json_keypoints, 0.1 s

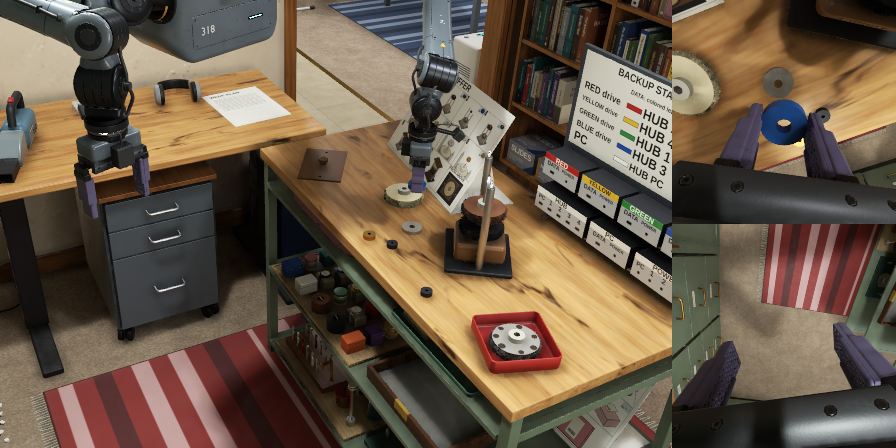R 300 -463 394, 0 0 -100, 0 100 0, 94. L 382 319 144, 0 -1 -100, 57 -82 1, 43. Base. Camera 1340 -1090 1099, -55 64 -54, 74 67 3
{"right": {"points": [299.8, -463.0, 514.3, 299.8, -520.0, 394.3, 299.7, -406.0, 394.4]}, "left": {"points": [381.6, 319.2, 264.1, 399.8, 292.7, 144.3, 364.3, 344.3, 143.9]}, "base": [0.0, 0.0, 0.000]}

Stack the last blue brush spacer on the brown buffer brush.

{"right": {"points": [299.8, -463.0, 514.1, 299.7, -520.0, 394.1, 299.6, -406.0, 394.2]}, "left": {"points": [432.2, 326.0, 308.1, 447.1, 303.9, 188.2, 417.2, 347.3, 188.0]}, "base": [0.1, 0.1, 0.000]}
